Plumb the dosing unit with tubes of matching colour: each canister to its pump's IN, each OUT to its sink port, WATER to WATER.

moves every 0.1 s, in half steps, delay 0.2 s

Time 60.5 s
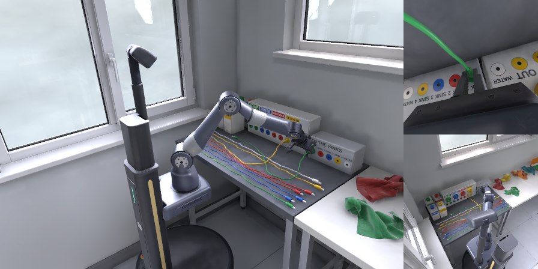C525 R634692586553575539441500581014e528610566

R521498516503502495500
R522498519
R526498521503500493500
R526498521
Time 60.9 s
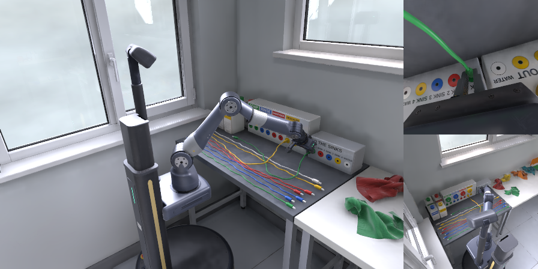C525 R636693586553575539441500581014e529611566

hold
hold
hold
hold
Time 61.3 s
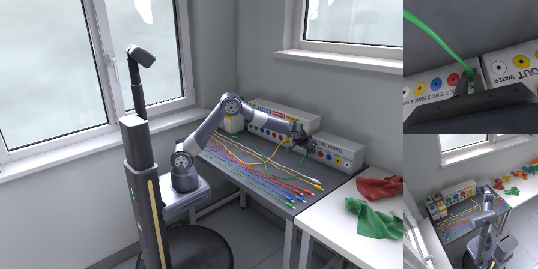C525 R637693587554575539441500581014e529611566

R509496509502502496500
R501496503500502500500
R496496498499500502500
R493496497
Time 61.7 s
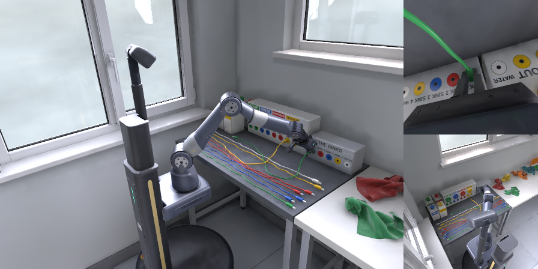C525 R637693587554575539441500581014e529611567

R491496496
hold
hold
hold
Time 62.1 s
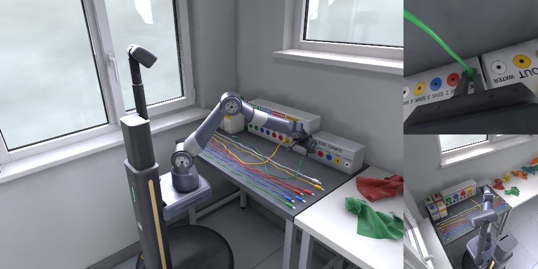C525 R637692587554575538441500581014e529611567

hold
R496498498500500500500
hold
hold
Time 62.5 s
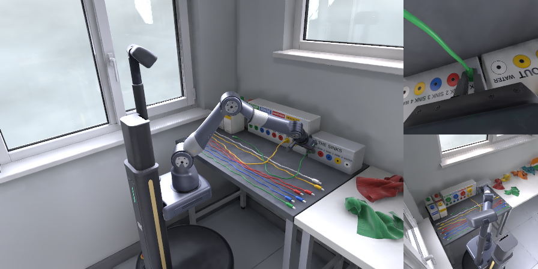C525 R637693587554575539441500581014e529611567

hold
R498498499
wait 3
R498498499500500500514
R495498497
R492496494499500502500
